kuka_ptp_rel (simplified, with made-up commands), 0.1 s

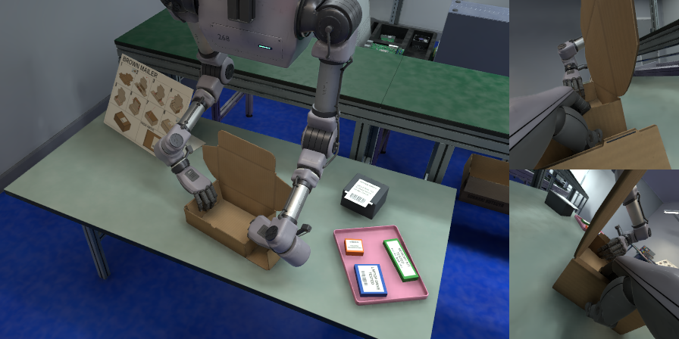R joints -31 -3 104 48 -71 -97, 167 -108 29, 4 18 -98, 17 97 19, 19, tips 15 34 123, 22 69 124, 5 68 125, -13 69 122, -33 68 109. L joints -2 1 70 54 -107 -98, 192 120 30, -49 -28 -82, 13 91 -39, 1, tips 16 -40 122, 21 -56 125, 5 -56 126, -11 -56 125, -29 -50 109. Torso joints 657. Base. Camera 1083 508 1112, -69 -33 -65, -44 90 1

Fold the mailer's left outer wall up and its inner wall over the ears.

R: GRIP(3.8)
R: SET_thumb({thumb_x 0.4, thumb_y 2.0, thumb_z -1.1})
R: SET_middle({middle_x 0.0, middle_y -1.2, middle_z -0.5})
L: GRIP(2.1)
L: SET_thumb({thumb_x -0.4, thumb_y 2.0, thumb_z 0.0})
L: SET_index({index_x 0.0, index_y -1.8, index_z 0.5})
L: SET_middle({middle_x 0.0, middle_y -2.3, middle_z 0.0})
L: SET_ring({ring_x 0.0, ring_y -2.4, ring_z 0.4})
L: SET_little({little_x -0.6, little_y -2.3, little_z 0.0})
